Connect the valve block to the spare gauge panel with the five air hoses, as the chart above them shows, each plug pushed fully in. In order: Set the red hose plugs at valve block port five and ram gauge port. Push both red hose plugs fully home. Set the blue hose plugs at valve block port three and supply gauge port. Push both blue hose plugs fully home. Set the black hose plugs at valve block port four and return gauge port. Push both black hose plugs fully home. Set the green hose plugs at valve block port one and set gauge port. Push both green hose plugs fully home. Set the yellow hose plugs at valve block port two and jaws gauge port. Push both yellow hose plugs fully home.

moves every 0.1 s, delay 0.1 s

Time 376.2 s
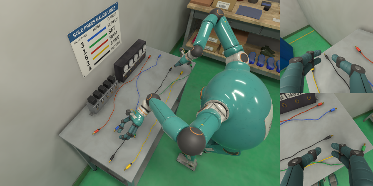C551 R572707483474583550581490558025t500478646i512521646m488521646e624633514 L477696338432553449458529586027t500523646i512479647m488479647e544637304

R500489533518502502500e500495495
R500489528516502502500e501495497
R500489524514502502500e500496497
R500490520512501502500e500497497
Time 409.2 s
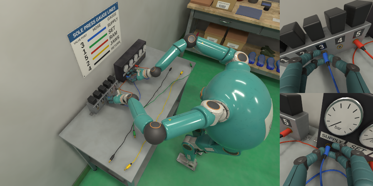C551 R481725466421552532519471594011t500488646i512522647m488511644e582658482 L451725415434557549571527565012t500512646i512478646m488489644e516661323

Ri500501500m500501500
R501500500503499498500 L501501500498501502500
R503501498506498496500 L504502499495503505500
R505503496508498495500t500501499i500499500 L507503497493504507500i500501500
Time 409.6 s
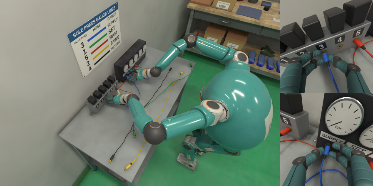C551 R481725466422552533518468593014t500486646i512523646m488513644e582658482 L452725415433556548571530563014t500514646i512478646m488488644e516661323

R507503495509498495500i500497500 L508503496492503507500i500503500
R507502495509498495500i500495500 L508503496492503507500i500505500m500502499
R506502496507499496500i500494500m500499499 L506502497494503505500t500498499i500506500
Rt500495500m500500501 L503501498497501503500t500504500m500499501
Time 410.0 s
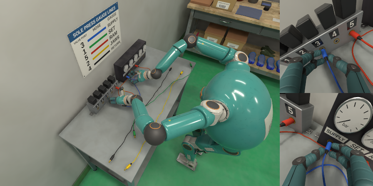C551 R484726464425554538512454588012t500487645i512519646m488513644e581656477 L455726413430554546570545555010t500513645i512482646m488489644e516662322

R501500500501500499500m500502501 L501500499499500501500i500502500m500497502
R500500501t500496500m500503502 Lm500496502
Lt500502500
Rm500502501 Lt500491499i500502500m500507500
hold
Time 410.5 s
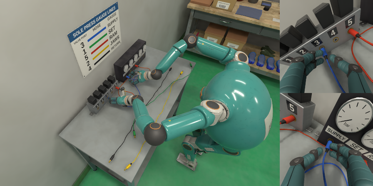C551 R485726464425554539512453588016t500482645i512516646m488515646e581655477 L455726413429554545570547554015t500517645i512484646m488486646e516662322

hold
hold
Lt500496500m500504500
Rm500501500 Lt500494499m500506499
Lt500493499m500508498
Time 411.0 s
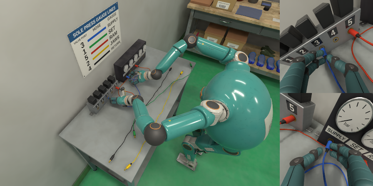C551 R484726464425554539512453588017t500482645i512516646m488516646e581655477 L455726413429554545570546554003t500508646i512486646m488492647e516662322

Lt500492498m500510497
L499500501t500492496m500511495
Lt500493494m500512493
hold
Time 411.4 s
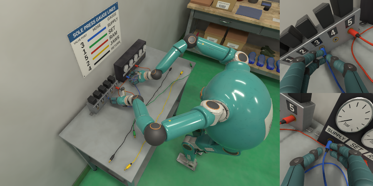C551 R485726464425554539512453588017t500482645i512516646m488516646e581655477 L456726413429554545570546554001t500507646i512486646m488493647e516662322

hold
hold
Rt500508500i500498500m500491500
Rt500510499m500490499
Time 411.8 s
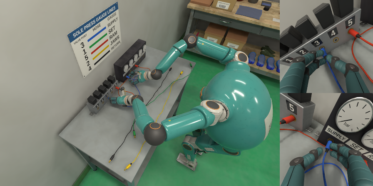C551 R484726464425554539512453588015t500484645i512516646m488515646e581655477 L455726413429554545570547554002t500508644i512486646m488494645e516662322

Rt500509499m500491499
hold
Rt500504499m500496499
Rt500506499m500494498
Rt500507499m500492498
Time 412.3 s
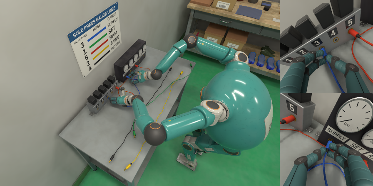C551 R485726464425554539512453588002t500492645i512515646m488508646e581655477 L455726413429554545570547554002t500508644i512486646m488493645e516662322

Rt500508498m500491497
Rt500508497m500489496
Rt500508496m500488494
hold
hold
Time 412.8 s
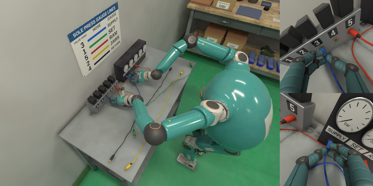C551 R485726464425554539512453588001t500493645i512515646m488508646e581655477 L455726413429554545570547554002t500508644i512486646m488493645e516662322

R496499503 L496500502
R492499505 L491499504
R489499508t500500499m500499499 L488498505t500499501m500500501e497496508
R487499510500500500500m500499500 L486498507t500497502m500499502e496497510
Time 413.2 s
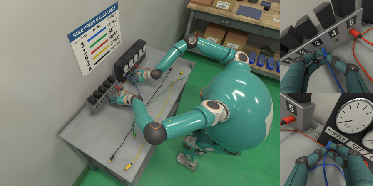C551 R484726464425554538511453588001t500492645i512515646m488506645e581656477 L454726413429554545570546554002t500509644i512486646m488495644e516662323

R486498510t500502498 L485498508t500495502m500498503
R488499508t500506497m500502503 L485498509t500490500m500495505
R489498507t500510495m500505504 L486500508t500484496m500492505
R489498507t500514494m500507505 L486500507t500481492m500490506
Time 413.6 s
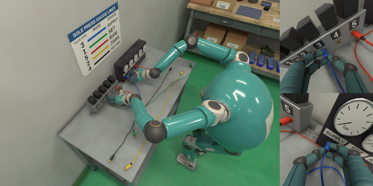C551 R482726465426555538511454588003t500488645i512515646m488503644e581657477 L453725413430555545570546554003t500512648i512486646m488497644e515661324

hold
R488498508
hold
hold
R494499503 L492500505
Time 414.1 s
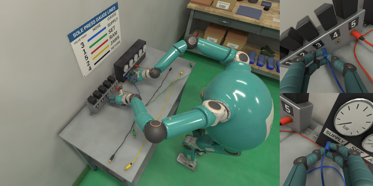C551 R482726465426556538511454588002t500489645i512515646m488504644e581657477 L453726414430555545571546554002t500510648i512486646m488495644e515661325

R499499499 L499501502
R502500497 L503501500
R504499496 L505501499500500501500
R504499497t500500501i500499500m500498497 Lt500502497m500503498
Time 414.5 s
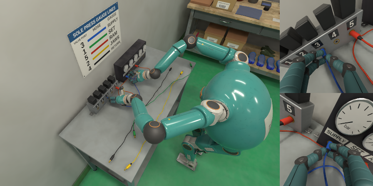C551 R483726464426555538511454588001t500493644i512515647m488509648e581656477 L455726414429554545570546554000t500505646i512486646m488490647e516661323

Rt500498501i500498500m500495495 Lt500507497m500509495
Rt500496502m500493495 Lt500511496m500513493
Rm500491494 Lt500510498m500515492
Ri500501500m500490495 L502500500t500503501m500515492
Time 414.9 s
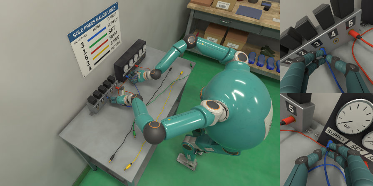C551 R484726464425554539512453588002t500491645i512514647m488508645e581656477 L455726413429554545570547554003t500509643i512486646m488492646e516661323

Rt500501499i500501500m500491497 Lt500497503
Rt500502499m500494500 Lt500494503m500506498
R500499498m500496502 Lt500494501m500499501
Rt500503499m500500503 Lm500497502
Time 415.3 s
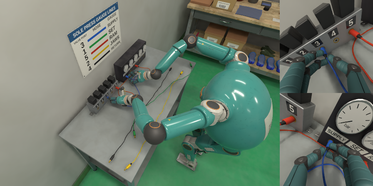C551 R484726464425554539511453588002t500490646i512515647m488503643e581656477 L455726413429554545570547554002t500511645i512486646m488498643e516661323

R500500498m500503504 Lm500495503
Rm500506503 Lm500497502
Rm500508502 Lm500497502
Rm500508500
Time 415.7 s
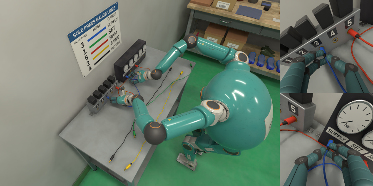C551 R484726463425554538511453588001t500491646i512515647m488505647e581656477 L456726413429554545570547554001t500509645i512486646m488495645e516661323

Rm500509498 Lm500499501
Lm500498501
Rt500493501i500498500m500502500 Lt500507500m500491501
Rt500486501i500506500m500508501 L499500501t500516500i500493500m500481501
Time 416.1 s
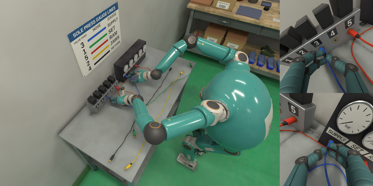C551 R484725463425554538511453588004t500492645i512515647m488513646e581656477 L455726413429554545570547554001t500509645i512486646m488495645e516661323

R499500501 L498500501t500518500m500480501
Lt500509500m500489500
Ri500503500 Lt500501500m500498500
Lm500502500
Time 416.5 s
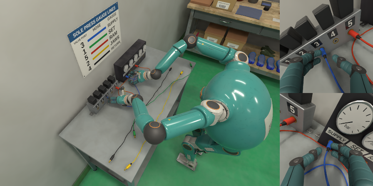C551 R484726463425554538511453588023t500479646i512520647m488520647e581656477 L455726414429554545570547554029t500524645i512480646m488477646e516661323

hold
hold
L501500500m500501500
R504495497500503501500e501492494 L505495497500497500500
R510489495500508501500e501489491 L510488494501492500500
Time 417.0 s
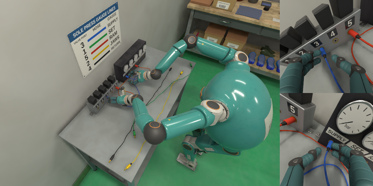C551 R484725463426554539512454588025t500478646i512521647m488521647e581656477 L455726413429554545570547554027t500522645i512479646m488479646e516661323

R519482494500514501500e501487489 L515481485502486500500
R528480496499519502500e502483486 L518479474502481501500
R538484503499523503500 L515484461503477501500
R545492512499526503500 L509493451503474501500
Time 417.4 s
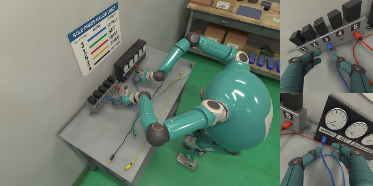C551 R497717462437552558538455581025t500478646i512521647m488521647e582648471 L462717401418552525551545574026t500522645i512479646m488479646e519659318

R546497518499527503500 L505498447503473501500
R546501522499528503500 L503502446503473501500
R546502523499528503500 L502503445503473501500
R546502523499528503500 L501502445503473501500
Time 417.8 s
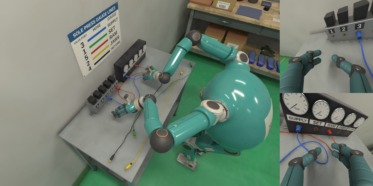C551 R515716470459550576566459563025t500478646i512521647m488521647e582646471 L464717380414550497521541589026t500522645i512479646m488479646e522659314

R546503523499528503500 L501502446503473501500
R546503524499528503500e503497507 L501502446503472501500
R546503524499528503500e505491504 L501503445503472501500
R545502524499528503500e506489504 L501503445503473501500
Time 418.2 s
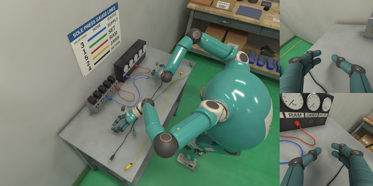C551 R539717481494550586590465527025t500478646i512521647m488521647e584644475 L464718351423550461477536591026t500522645i512479646m488479646e526659308

R545504524499528503500e507491509 L501503446503473501500
R543505524499527503500e508495516 L499504449504474501500
R535509523499523502500e506503519 L497509457503478500500
R525513520499519502500 L496512466502482500500
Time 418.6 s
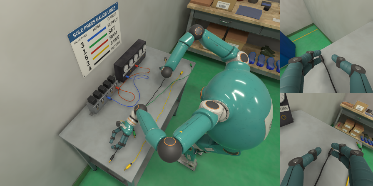C551 R558720491524552582595469491025t500478646i512521647m488521647e588642481 L464720328442552437444530577026t500522645i512479646m488479646e529659304

R515513515500514502500 L494513478501486501500
R508511510500510501500 L494512488501491500500
R503507505 L497507495501496500500
R501502502
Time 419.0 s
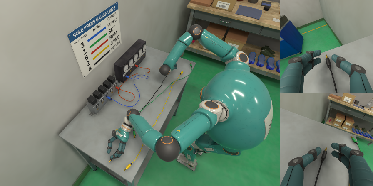C551 R563724496536552577593471477025t500478646i512521647m488521647e588645485 L463725321451553430433529568026t500522645i512479646m488479646e527660306

R500500500500500500500 L500500500500500500500
hold
hold
R500500500
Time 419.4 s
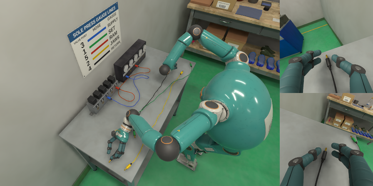C551 R563724496536552577593471477025t500478646i512521647m488521647e588646485 L463725321452553430433529568026t500522645i512479646m488479646e527660306

hold
hold
R500500501
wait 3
R500503500 L500503500
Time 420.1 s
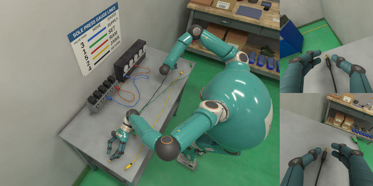C551 R563724496536552577593471477025t500478646i512521647m488521647e588646486 L463725321452553430433529568026t500522645i512479646m488479646e527660306

R499507501 L500507499
R499511501 L500510499
R500512501 L500512499
R500513501 L500513500
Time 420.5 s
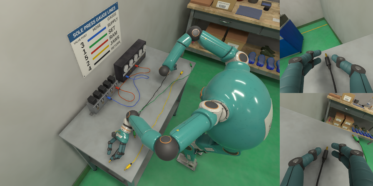C551 R563728496536552577593471477025t500478646i512521647m488521647e587648486 L463729321452553430433529568026t500522645i512479646m488479646e526661307

R500513500 L501512500
R500510500 L500510500e496500505
R500506500 L500506500e497497505
R500505500t500499500 L500504500t500501501e498499503
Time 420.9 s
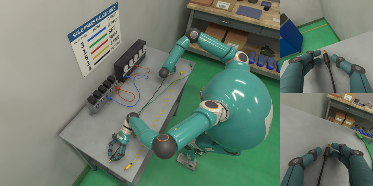C551 R563732497535552578593472477024t500479646i512521647m488521647e586651485 L463732321451552430433529568025t500521645i512479646m488479646e525662309

Rt500498500 Lt500502501e500502499
Rt500497500
hold
Rt500496501 Lt500504502
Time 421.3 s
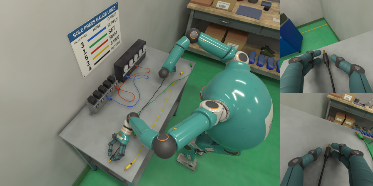C551 R563732497535552578593472476024t500480644i512521647m488521647e585651485 L462733321451552430433528568024t500520644i512479646m488479646e524661309

R501503499
Rt500495502 Lt500503501i500498500m500509500
Lt500498500m500519494
Lt500477494m500520493
Rt500495502 Lm500516493
Lt500482495m500518492
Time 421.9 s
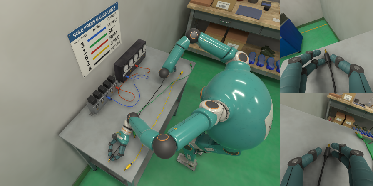C551 R563732497535552578593472476024t500479645i512521647m488521647e586651485 L463733321451552430433528568014t500516644i512477646m488491643e524661309

Lm500520491
Rt500494502
hold
hold
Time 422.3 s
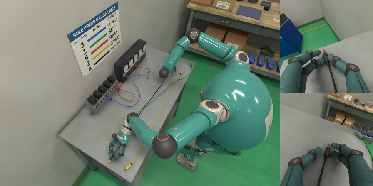C551 R563732497535552578593472476025t500479645i512521647m488521647e586651485 L463733321451552430433529568011t500511645i512477646m488490644e524661309

Rt500494502
hold
Rt500493502
hold
Rt500501500i500502500m500491500
Rt500505500m500480493
Rt500523494m500480493
Rm500484493
Rm500481491
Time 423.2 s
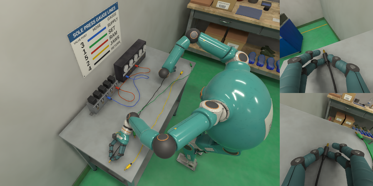C551 R563732497535552578593472477012t500487645i512523647m488509644e585651485 L463733321451552430433529568011t500511645i512477646m488490644e524661309

Rt500515495m500480490
hold
hold
hold
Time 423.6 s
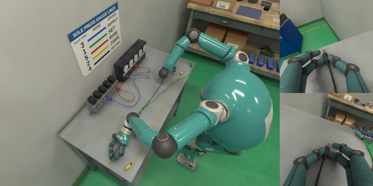C551 R563732497535552578593472477011t500488646i512523647m488510644e585651485 L463733321451552430433529568011t500511645i512477646m488490644e524661309

hold
R501497500 L500497499
R500489500 L500489499
R497479501 L500480502
R495475503 L501475506
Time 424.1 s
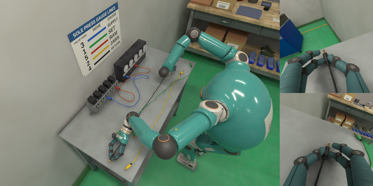C551 R562728497536552577593471477010t500489646i512523647m488510644e587648486 L463728321451553430433529568011t500511645i512477646m488490644e526660307

R492476504 L502475509
R490480505 L501479511
R493488503 L500488507
R497496501 L500497503
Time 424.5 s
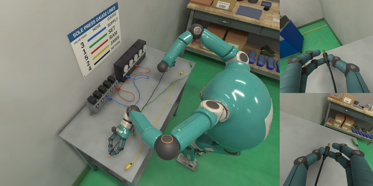C551 R559719498536553577593471477010t500489646i512523647m488510644e589644486 L463720325451553430433529568011t500511645i512477646m488490644e527659307

hold
hold
hold
R498499502500496500500 L502496507500504500500
R494498505500492500500 L504492517500509500500
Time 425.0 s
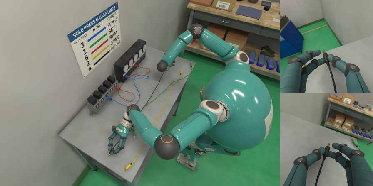C551 R559719498536552577593471477010t500489646i512523647m488510644e589644486 L463719325452553430433529568011t500511645i512477646m488490644e526659307

R490496508499486500500 L507491529500514500500
R486496510499481500500 L508493540500518500500
R482496512500477500500 L508496549500522499500
R480498514500475500500e512487508 L507499554500525499500
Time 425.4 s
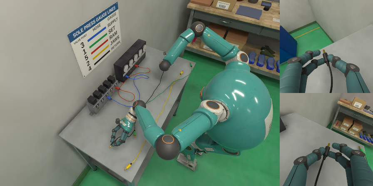C551 R554717502520553582596471496010t500489646i512523647m488510644e591641487 L466716338439553441448529580011t500511645i512477646m488490644e527658307

R480499515499474500500 L507501556500526500500
R480500515499474500500e518495522 L508502557500526500500e490497513
R479500515499473500500e520501529 L508502556500526499500
R479502516499473501500 L507501556500526499500
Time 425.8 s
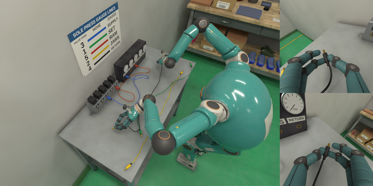C551 R543717509483554582588470538010t500489646i512523647m488510644e600637497 L469716367420553473488530595011t500511645i512477646m488490644e522658314

R479503515499474501500e523502527 L506502556501526499500
R480505515500474500500e526509532 L506502556501527499500
R479505515500473500500e527513532 L506501556501527500500
R479506515499474501500e527509527 L504502556501526500500
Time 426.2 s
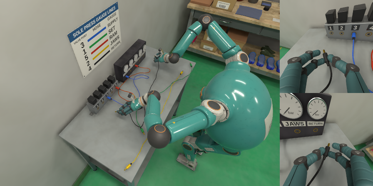C551 R534718515455555571569471566010t500489646i512523647m488510644e608639506 L471717389416555502522529593011t500511645i512477646m488490644e519658318

R480508515499474501500e526512525 L498506554500525499500
R481508514500475500500e526519526 L490509550500525499500
R484508513500478500500e523522523 L482512538501522499500
R486507511499482501500e518521518 L478513525501517499500
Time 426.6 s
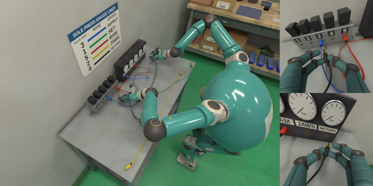C551 R525722521432556548538472588010t500489646i512523647m488510644e619645518 L471719414424555534556529578011t500511645i512477646m488490644e515659325

R490505507499487501500e512516512 L480511514501512500500
R494504505500492500500e509510508 L485509508501508500500
R497502502500496500500 L491505503500504500500
hold
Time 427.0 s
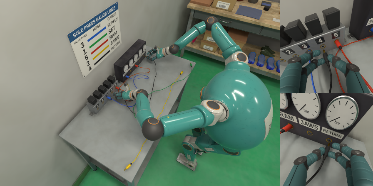C551 R520725524424556532519472594010t500489646i512523647m488510644e625651523 L463724423433555549570528565011t500511645i512477646m488490644e514661327

R500500500
hold
hold
R499500501 L498500501
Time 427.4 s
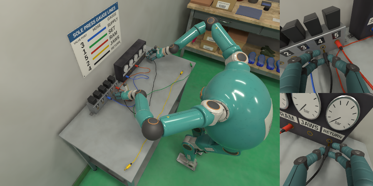C551 R520725524423556531518472594010t500489646i512523647m488510644e625652524 L462725423433555549571528564011t500511645i512477646m488490644e514661327

R497500501500499500500 L497500502
R496500500 L496500502500501500500
R497501500 L496500502
R498500501501500501500 L497501502
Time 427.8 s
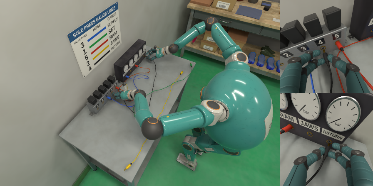C551 R519725524423556531518473595010t500489646i512523647m488510644e625652524 L461725424433555550571528564011t500511645i512477646m488490644e514661328

R498500501 L498500502
R498500501 L498500501
R497500501 L497500501
R496500502 L496500502
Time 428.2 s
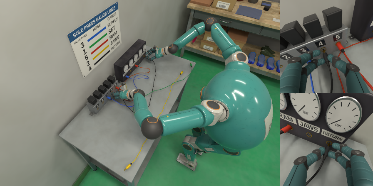C551 R518725525422555531518472594010t500489646i512523647m488510644e624653524 L460725424433555550572528564011t500511645i512477646m488490644e513661329

R496500502 L496500503
R496500503 L496500502
R496500503 L495500502
R495500503 L494500503
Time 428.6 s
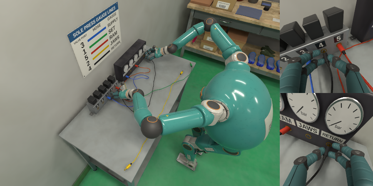C551 R516724525422555531518472594010t500489646i512523647m488510644e623653523 L459725425434556550572528564011t500511645i512477646m488490644e513662330

R494501504 L493500504
hold
R496501502i500502501
Ri500504502 Li500500501
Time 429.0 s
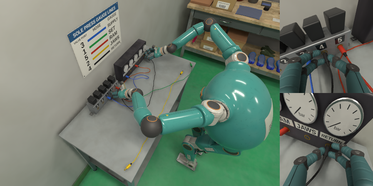C551 R515725526422555531518472594010t500489646i512521646m488510644e622653523 L458725426434556550572528564011t500512645i512477646m488490644e512662331

Ri500506503 Li500500502
Rt500511496i500505502m500485493 Lt500490496m500515494
R498501501t500504499i500502501m500495498 L498501501t500496499i500499500m500505498
Rt500499500i500501500m500501500 L499501501t500501500i500498499m500499500
R499501501t500498500i500502500m500502500 Li500497499
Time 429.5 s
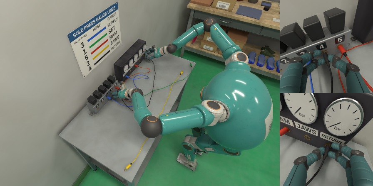C551 R515725526422555531518472594011t500488646i512521646m488511645e623653523 L458725426433556550572528564012t500513646i512478647m488489645e512662330

L499501500i500499500
R501501499503499498500 L501501499498501502500
R504502497506499497500 L504502498495502504500
R506502495508498497500t500501499e500503501 L507503497493503506500i500502500
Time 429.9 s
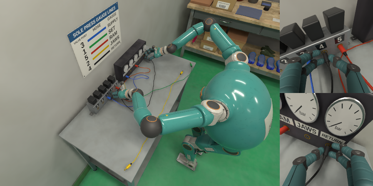C551 R516725526423555532517469593014t500486646i512522646m488513644e622653523 L458725425433555549571531563014t500514646i512477646m488488645e512662330

R508502495510498496500i500498500 L509503497492503507500i500504499
R508503496509498496500i500496500 L508503497492503506500t500499499i500506499
R506502495507498497500i500494500m500499500 L506502497494502504500i500507499m500502499
R503501498504499499500t500495500i500494500m500500501 L503501499497501502500t500504500i500505500m500499500
